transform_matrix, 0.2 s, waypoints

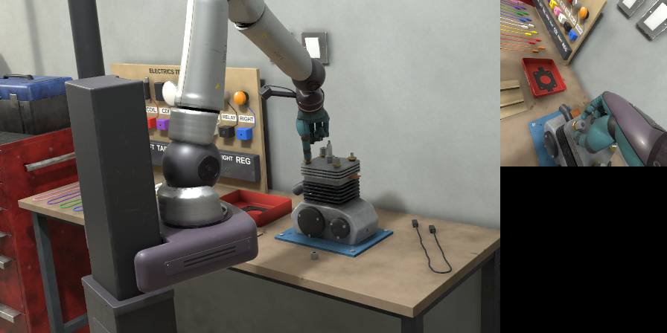R 468 185 1020, -1 -1 -100, 62 78 -1, 15, tips 15 26 124, 15 68 125, 6 44 74, -10 40 66, -21 39 59. Base. Camera -523 -1169 1451, 50 82 -26, 84 -54 -7
matrix: -0.783 0.622 -0.009 0.468 0.622 0.783 -0.008 0.185 0.002 -0.012 -1.000 1.020; gripper: 0.015; thumb: 0.015 0.026 0.124; index: 0.015 0.068 0.125; middle: 0.006 0.044 0.074; ring: -0.010 0.040 0.066; little: -0.021 0.039 0.059
base: 0.000 0.000 0.000

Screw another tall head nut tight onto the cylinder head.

matrix: -0.995 0.103 0.000 0.469 0.103 0.995 -0.005 0.185 -0.001 -0.005 -1.000 1.021; index: 0.014 0.068 0.125
